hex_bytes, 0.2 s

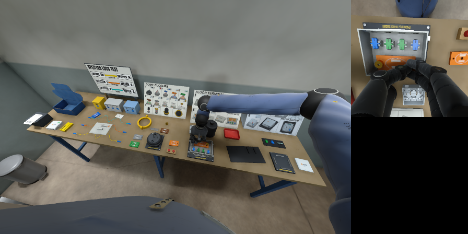R 158 780 467, 1 100 0, -98 1 22, 0, tips 0 -6 175, 15 2 175, -15 3 176. Base. Camera 849, 0 74 67, 100 0 0

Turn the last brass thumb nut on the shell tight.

80D806800803804C82FF480081E7E38008008008007F27F9800800800
